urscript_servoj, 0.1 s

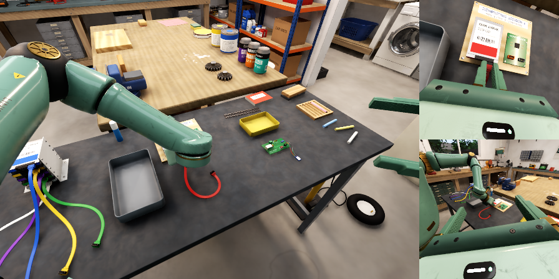R joints 41 32 -4 105 -93 96 -90, 472 -155 285, 3 100 -7, 97 -1 25, 110. L joints 106 32 -128 113 -163 102 108, 518 253 34, 50 45 -74, 71 -70 5, 13. Torso joints 310. Camera 155 28 490, 68 25 -69, 34 -94 0
servoj([0.7228, 0.5559, -0.0772, 1.8259, -1.6207, 1.6816, -1.5658]) # right
rq_move(0) # right
servoj([1.8540, 0.5669, -2.2285, 1.9732, -2.8500, 1.7719, 1.8771]) # left
rq_move(225) # left
set_torso([0.310])

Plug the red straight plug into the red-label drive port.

servoj([0.7238, 0.5552, -0.0788, 1.8250, -1.6216, 1.6812, -1.5657]) # right
servoj([1.8530, 0.5784, -2.2326, 1.9705, -2.8658, 1.7623, 1.8822]) # left
rq_move(254) # left
